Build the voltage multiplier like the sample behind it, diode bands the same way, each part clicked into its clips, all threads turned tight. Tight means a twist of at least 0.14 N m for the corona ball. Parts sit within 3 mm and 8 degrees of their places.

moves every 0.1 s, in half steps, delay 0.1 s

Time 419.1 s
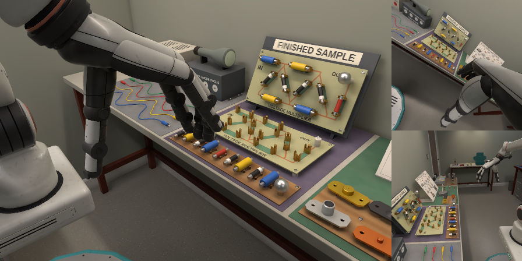C529 R478555345500600501580500560136t521485675i530648677m506649678r482650673l460647646e388485398

hold
Ri499500500m500498500
Ri497500500m500473498r500485502l500497502
Ri494500500m501437479r501441491l502469509
Ri493500499m502425446r502417458l509424494
Rm503449440r503434425l510416453
Rm502481460r501474440l505452435
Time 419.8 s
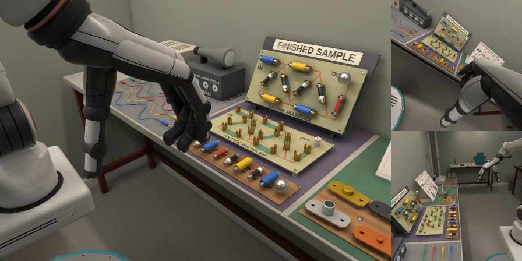C529 R478555345500600501580500560103t521484675i523645677m507571637r484570643l467583648e388485398

Rm501496486r501495474l502489452
R501500502m500499491r501500497l500501485
Rr501500497l501500497
Rr500501495l501500497 B500497500
Rl500501496 B501488500
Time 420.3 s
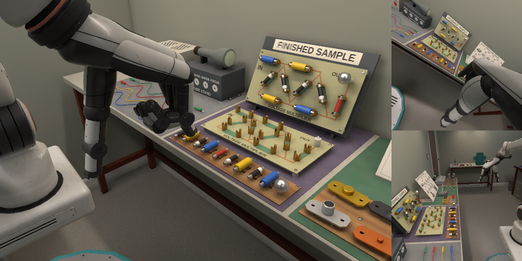C529 R479555345500600501580500560097t521484675i522643678m509562606r486557599l470554589e388485398

Rr500500497l500500498 B503475500
Rl500500499 B504463500
B504454501
R501500497 B505447501
B506441500
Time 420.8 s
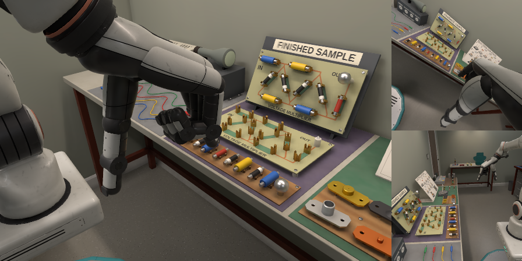C529 R491554332500600501580500560097t521484675i522643678m509562606r486557594l469555585e402485382

B506438500
B506436501
B506438501
B506441501
B505448500
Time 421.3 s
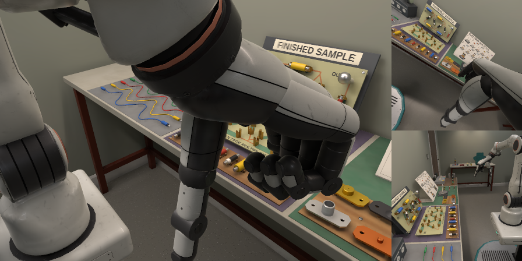C529 R514555307500600501580500561097t521484675i522643678m509562606r486557594l469555585e425485357

B504457500
B503467500
B502479501
B501490500
hold
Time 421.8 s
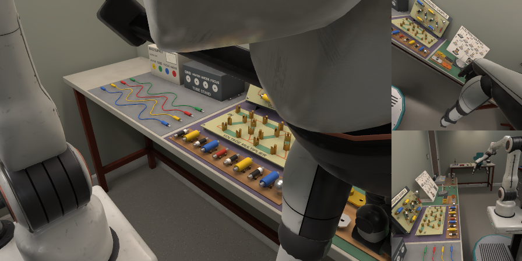C529 R527555293499600501579500561097t521484675i522643678m509562606r486557594l469555585e436485346

hold
hold
hold
hold
hold
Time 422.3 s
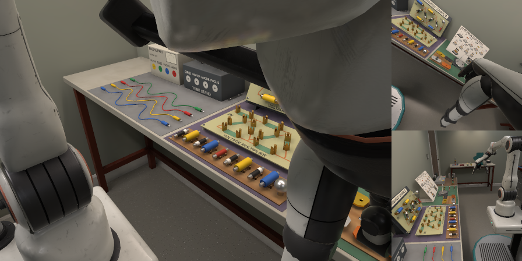C529 R527555293500600501580500561097t521484675i522643678m509562606r486557594l469555585e436485345

R502500512t500501500i499500500
R505502528t500507501i500495500
R510504554500502500500t500512501i500490500
R513506576500504500500t500515501i500489500
R517508595499504498500t500513500i500489499
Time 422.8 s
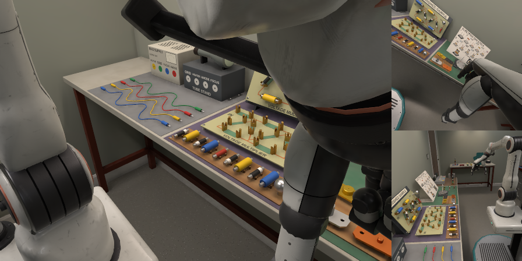C529 R529556303499600501580500559079t522497677i521632678m509562605r486557594l469555585e432485350

R521510607499504498500t500512500i500489500
R521510613499504498500t500512500i500489500
R521510613499504498500t500512500i500487500
R521508611501504497500t500511500i500488500
R522508609503504497500t500510500i500488500
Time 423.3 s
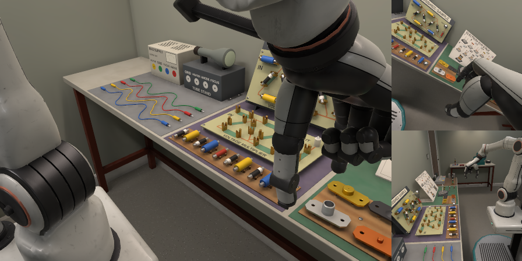C529 R534559333499600499583501556049t522517677i521612678m509562605r486557594l469555585e418486355

R523510613503504497500t500510500i500489500
R522510611501504497500t500510500i500495500
R521510611501506497500t500498500i500499500
R521510611t500509499i501487498m500500498r500500498l501501498
R521510611503504497500t500502500i500498500m500500501r500499500l501500500
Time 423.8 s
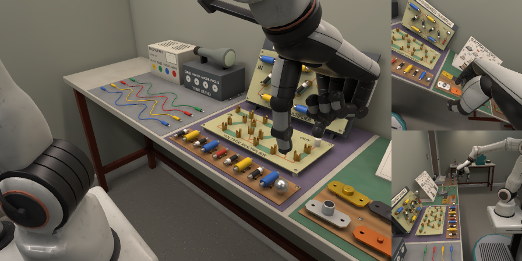C529 R540562363499600499585502553033t522527676i522601678m509562605r486557593l470555584e413487349

R521510607503504497500t500505500i499500500m500500501r500500501
R520508599503504497500t500509499i500493499m500501500r500500499l500500499
R517508587t501523495i502477494m500500496r500500496l500501497
R512506559501502497500t500499500i500503500m500500501r500500501l500500501
R508502535m500500502r500500502
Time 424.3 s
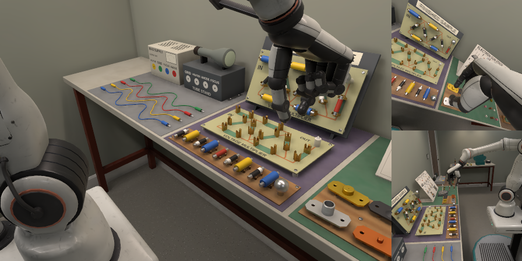C529 R544565387499600499587502550009t522544674i523587675m509562603r486557592l470556583e419486344

R503500516
Ri499504501
hold
hold
R500498500
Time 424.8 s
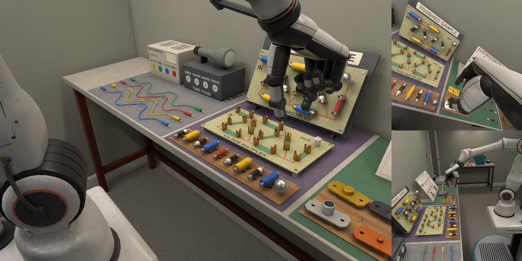C529 R545565390500600499587501550028t521532676i522601678m509562605r486557594l470555585e420486343

R500500500
R500506500e498508501
R500518500e498518501
R500530500e498532501
R499540498e498540501
R499550498e500544500
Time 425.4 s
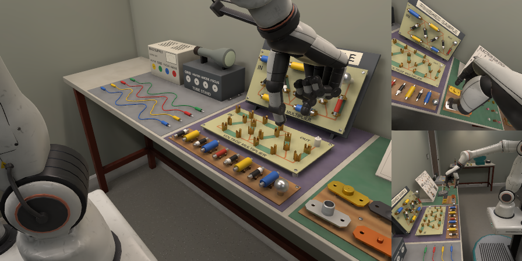C529 R545570390500600500587500550028t521532676i522601678m509562605r486557594l470555585e420492343

R500550500e500542500
R500546500e500542500
R500540500e498542501
R500542500e498542501
R500538500e497542499
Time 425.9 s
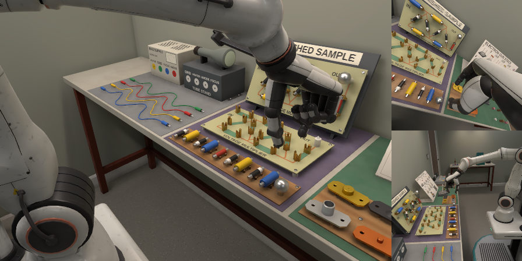C529 R545582390500600500587500550028t521532676i522601678m509562605r486557594l470555585e420502343

R499542498e498542501
R499540498e497542499
R500540500e498542501
R500542500e498542501
R500542500e498542501
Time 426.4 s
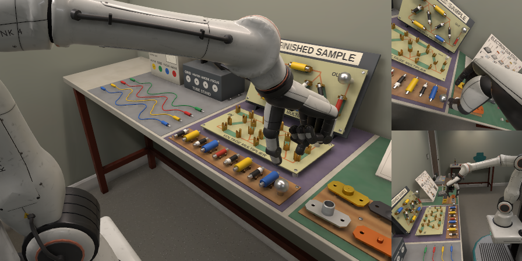C529 R545595390500600500587500550028t521532676i522601678m509562605r486557594l470555585e420515343

R500540500e497542499
R500532500e497542499
R499522498e496536499
hold
hold
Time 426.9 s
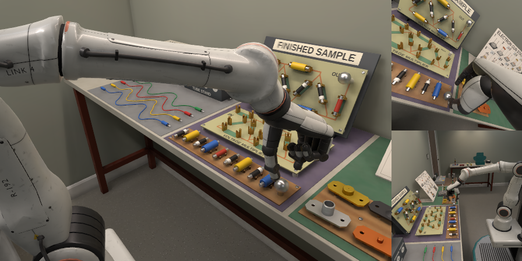C529 R545603390500600500587500550028t521532676i522601678m509562605r486557594l470555585e420525343

R500500500
hold
hold
R494508500
R487516498
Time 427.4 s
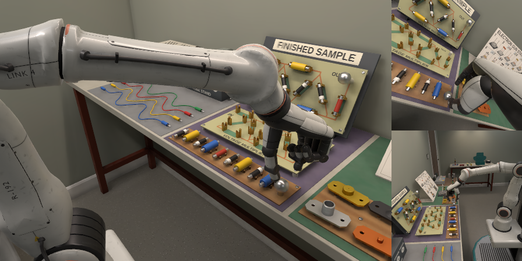C529 R545604390500600500587500550028t521532676i522601678m509562605r486557594l470555585e420525343

R487524498
R491530499
R496532499
R497528499
R499522498
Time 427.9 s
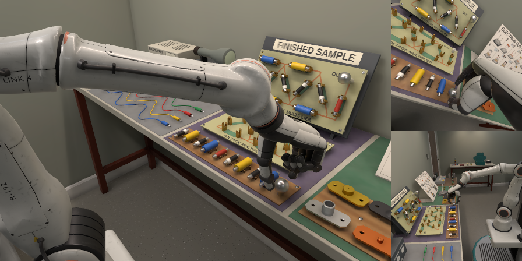C529 R542611389500600500587500550028t521532676i522601678m509562605r486557594l470555585e419525343

R500514500
R500506500
hold
hold
hold
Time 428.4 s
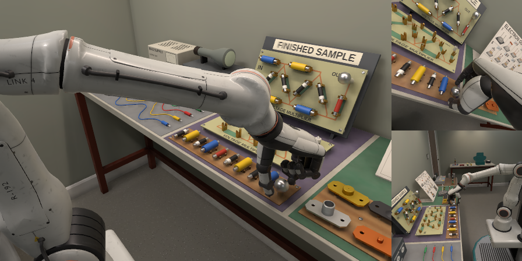C529 R542614389500600500587500550028t521532676i522601678m509562605r486557594l470555585e419525343

Rt500505500i500495500
hold
Ri500495500
Rt500503501i500495500
Ri500495500
Rt500504500i500494500
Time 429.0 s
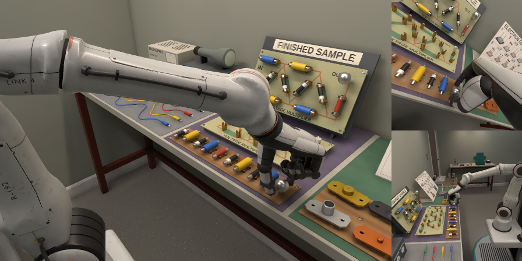C529 R542614389500600500587500550019t522538677i522595678m509562605r486557594l470555585e419525343

Rt500506500i500494500
Rt500506500i500494500
Rt500502499i500496499l500500499
Rt500507497i501492497m500500497r500501497l501501497
Rt501512496i502488496m500499495r500500496l501501496
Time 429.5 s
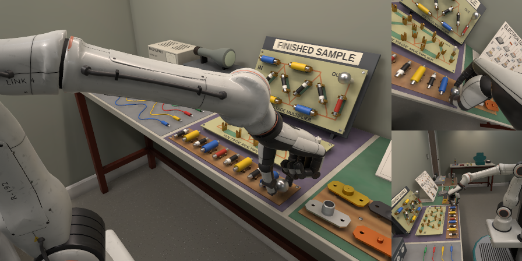C529 R542613389500600500587500550015t522540677i522591679m509562605r486557594l469555585e419525343

Rt501513497i502488497m500500495r500500496l501501496
R499496498i501488497m500500495r500500496l501501496
R500494500m500500496r500500496l501501497
R500486500m500500496r500501496l500501497
R500478500m500500496r500501496l500501497
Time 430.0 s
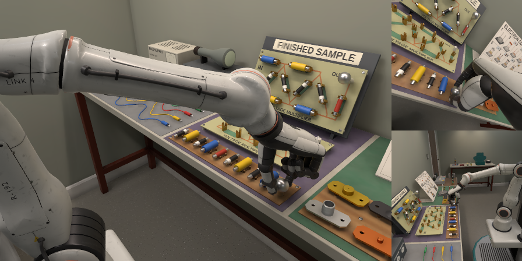C529 R542613389500600500587500550013t522541676i522590678m509562598r486557587l470557578e419525343

R503466503m500500496r500501496l500501497
R510458511500502500500m500500496r499501496l500501497
R524456528m500500496l500501497
R539462548500500500500m500501497r499502498
R553472562
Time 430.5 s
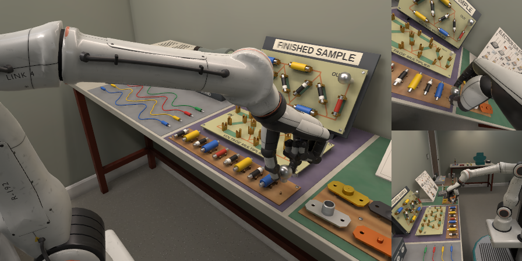C529 R546603394500600500587500549013t522541676i521590678m509562591r486559581l469559573e424524344

R563482574m500502499r500502499
R567490579
R570496582
R569498580
R569500580
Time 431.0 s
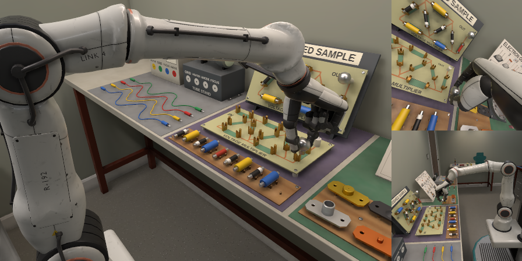C529 R563600415499600498587502549015t522541676i521590678m509564589r486561580l469559572e447524353

R565500575
R556502566
R543500551
R529500535
R514498516
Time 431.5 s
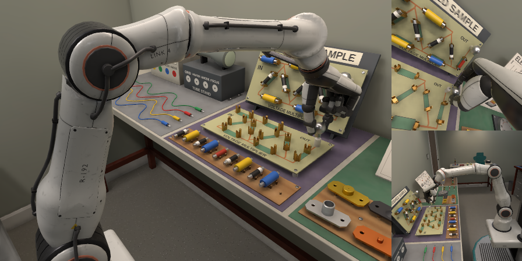C529 R578600433499600498587502549015t522541676i521590678m509564589r486561580l469559572e463530363

R506498504
hold
hold
hold
R499498498502500499500
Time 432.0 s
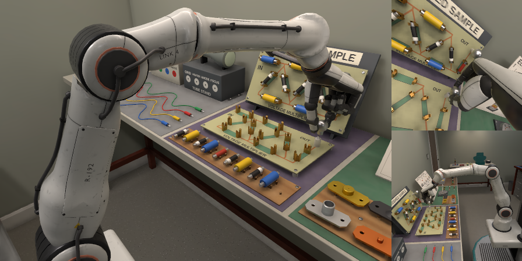C529 R580600435500600499587500549015t522541676i521590678m509564589r486561580l469559572e464530363

hold
hold
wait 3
R497496497
hold
hold
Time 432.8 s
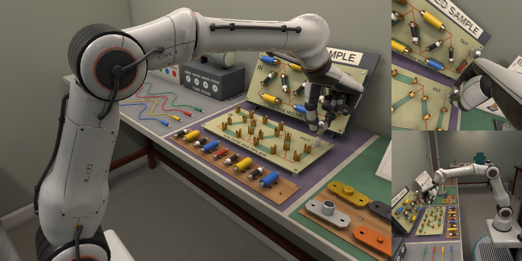C529 R580600435500600500587500549015t522541676i521590678m509564589r486561580l469559572e463530363

hold
R496500501
R494504502
R494506502
R496508499500498500500
R497508499
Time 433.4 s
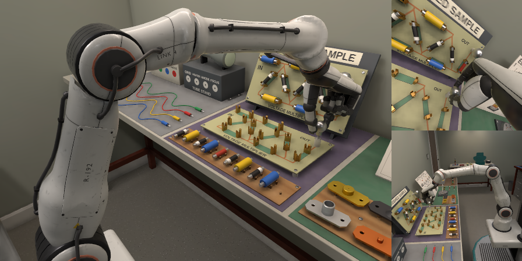C529 R579601435500600500587500549015t522541676i521590678m509564589r486561580l469559572e463529363

R499508498500502500500
R499504498500508500500
R497500499500518500500
R497498499500534500500t500511497i502487496r500501499
R498498501500548500500
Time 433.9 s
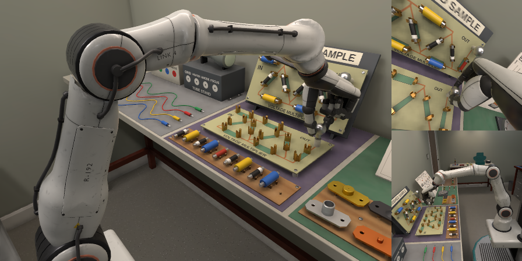C529 R579603435500600500591500540014t522542676i521590678m509564589r486561580l469559572e462529364

R498498501498554501500
R498498501497556499500
R497498499497556499500
R497498499498554501500
R497498499498540501500
